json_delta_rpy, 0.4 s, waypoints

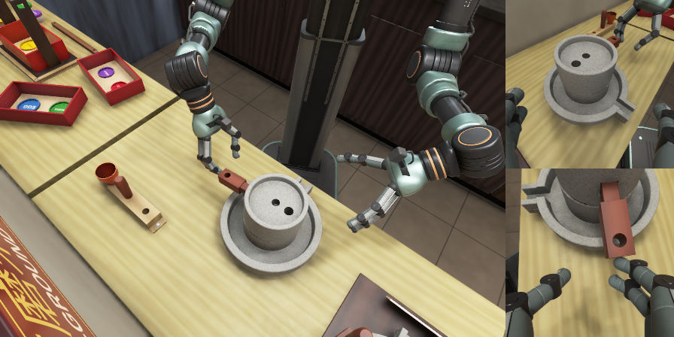R 438 -243 893, 26 39 -88, 84 -54 1, 47, tips 0 -31 145, 12 36 148, -12 30 147. L 518 38 965, 13 -80 -59, -99 -16 -1, 126, tips 0 83 141, 12 -82 142, -12 -82 142. Base. Camera 878 -122 1491, -58 -7 -81, -17 98 4

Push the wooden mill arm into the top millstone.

{"right": {"position": {"x": 3.8, "y": 6.1, "z": 2.6}, "rotation": {"roll": 0.4, "pitch": -0.5, "yaw": 0.8}, "grip": 0.36, "thumb": {"thumb_x": 0.0, "thumb_y": -0.1, "thumb_z": 0.0}, "index": {"index_x": 0.0, "index_y": -5.4, "index_z": -1.4}, "middle": {"middle_x": 0.0, "middle_y": -0.2, "middle_z": 0.0}}, "left": {"position": {"x": 0.3, "y": 0.8, "z": -0.4}, "rotation": {"roll": -0.1, "pitch": 0.0, "yaw": 0.0}, "thumb": {"thumb_x": 0.0, "thumb_y": 0.8, "thumb_z": -0.3}, "index": {"index_x": 0.0, "index_y": -0.1, "index_z": -0.1}, "middle": {"middle_x": 0.0, "middle_y": -0.4, "middle_z": -0.2}}, "base": {"forward": 0.0, "left": 0.1, "turn_left": 0.0}}
